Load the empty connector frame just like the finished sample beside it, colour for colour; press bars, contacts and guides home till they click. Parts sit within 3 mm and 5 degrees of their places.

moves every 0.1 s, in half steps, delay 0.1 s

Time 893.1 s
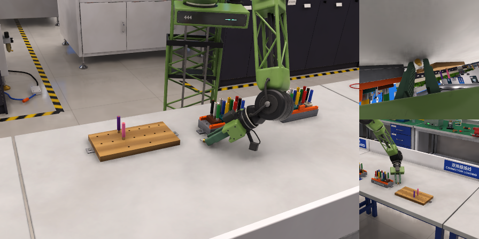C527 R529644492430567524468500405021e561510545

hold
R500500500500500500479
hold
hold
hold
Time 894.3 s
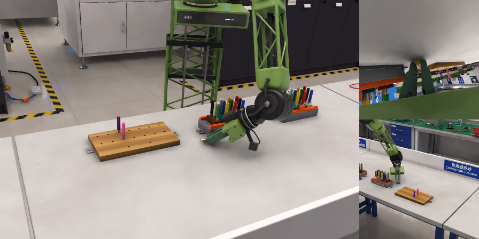C527 R529644492430567524468500405010e561509545

R501430508518498476500
R503446516525496462500
R506474522532494449500
R506494522531490439500
R506500522527488436500
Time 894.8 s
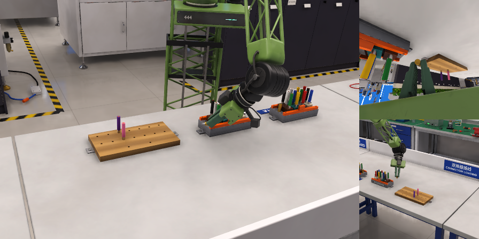C527 R530630496453580537477530407010e549492549

R506500524521488434500
R506500524514488431500
R506502524508486429500
R506502522502486432500
R506502522494488432500
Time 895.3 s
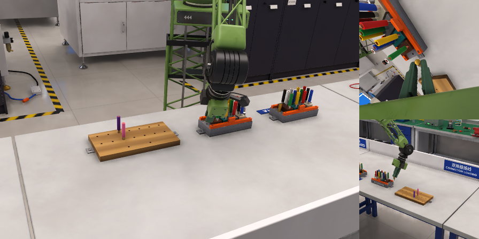C527 R532630502501588547516546413010e529488549

R504500524489490433500
R504498524483490437500
R506502524479492439500
R506502522478496448500
R503502516479498462500
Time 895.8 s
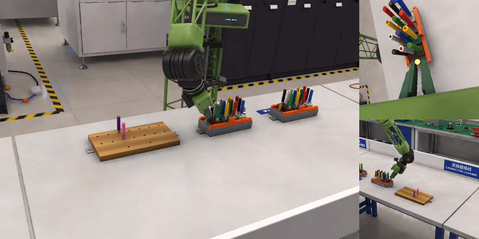C527 R533630508543581539543520412010e513485551

R503504512486498475500
R500508506493500487500
R500510502
R502508502
hold
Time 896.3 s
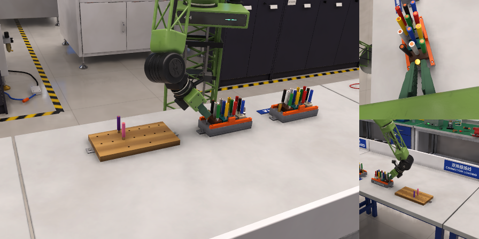C527 R533632511559574531546500411010e505487552

R500504500
hold
hold
hold
hold
R500502500
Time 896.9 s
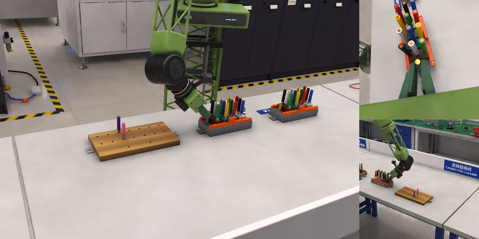C527 R534632511559575531546500411010e505487551

R500506502
R500508502
R500510500
R500508498
R500506500
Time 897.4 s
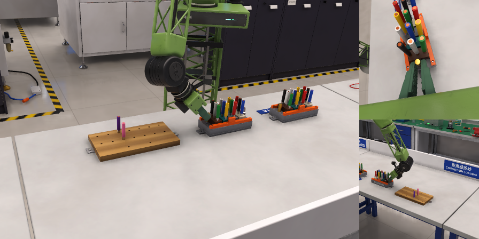C527 R534634511559574531546500411010e505488551

hold
hold
hold
R500508500
R500514500
R500518500
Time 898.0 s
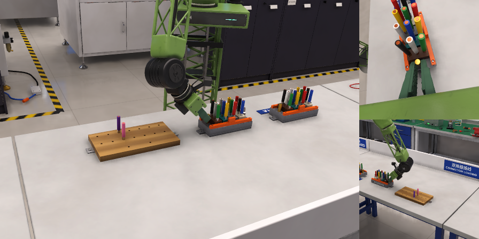C527 R534636511559574531546500411010e505490550

R500516500
R500518500
hold
R500516502498500502500
hold
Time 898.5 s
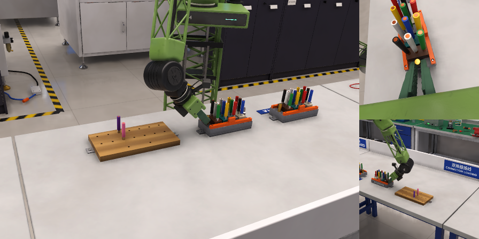C527 R533637511560574531546500411010e505491550

hold
R502508502
R502502502500500502510
R502500502
hold
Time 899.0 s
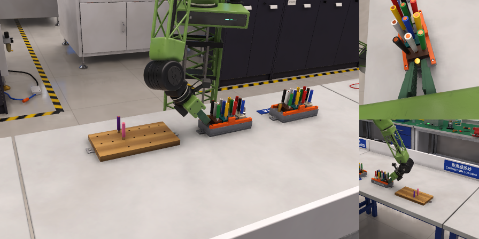C527 R533637511560574531546500411017e505491550

hold
hold
R500490500
R500476500498500502500
R498470500499498508500
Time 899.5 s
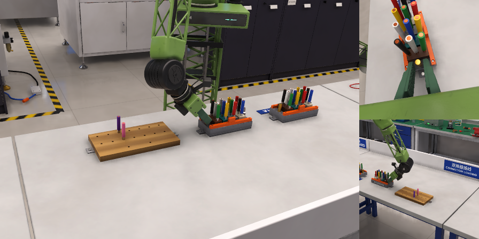C527 R534635511560574531546500411021e505490550

R498472500499498514500
R500484498494498531500
R498494498488496547500
R498498498482496556500
R496502498477498558479
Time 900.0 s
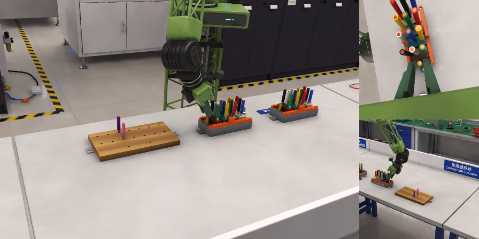C527 R533630511536590526547507412021e514477554

R496500496470498551500
R496498496467498541500
R496502496472498526500
R500504498483498513500
R500508500493500507500
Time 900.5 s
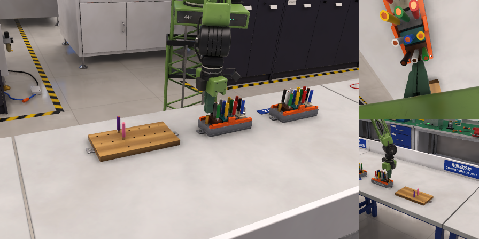C527 R532631510501600501546500411000e531464561

R500506500
R500508498
R500514500
R500516500
R500516500
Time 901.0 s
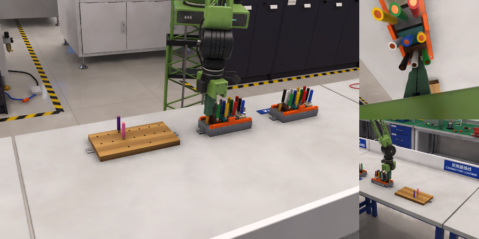C527 R532634510500600500546500411000e532466559

R500516500
R500522500
R500524502
hold
hold
R500512502
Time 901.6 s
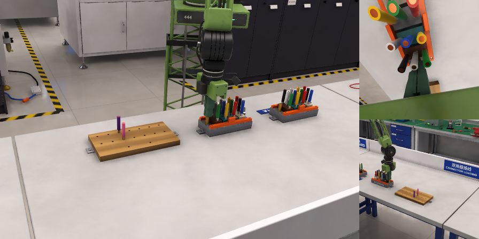C527 R532634510500600499546500411000e532466559

R500502502
R500494502
R500482500
R500456500
R500434500
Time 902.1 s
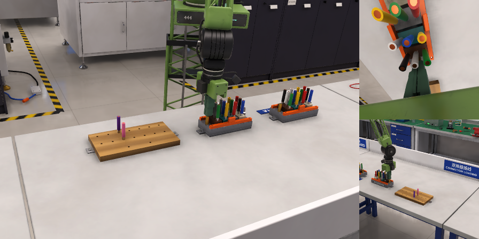C527 R532632510500600500546500411000e532465560

R500416500
R500408500500500500540
R500406500500500500540
R500416500500500500540
R500444500500500500540
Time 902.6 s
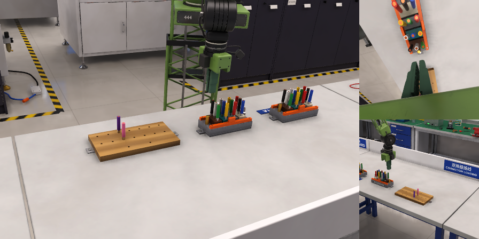C527 R532610510500600499546500411011e532448571

R500472500502500500536
R500490500
R500498500
hold
hold
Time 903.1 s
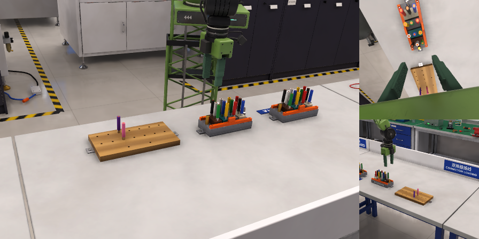C527 R532602510500600500546500411060e532443575

hold
hold
hold
hold
hold
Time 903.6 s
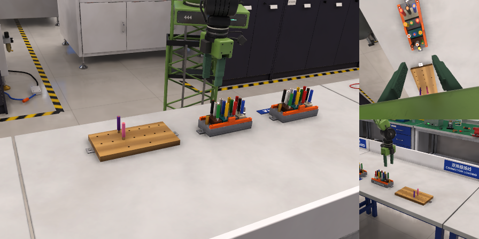C527 R532602510500600500546500411060e532443575

hold
hold
hold
hold
hold
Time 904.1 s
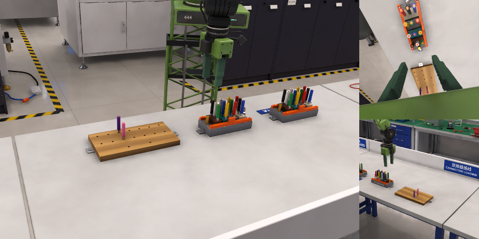C527 R532602510500600500546500411060e532443575

done
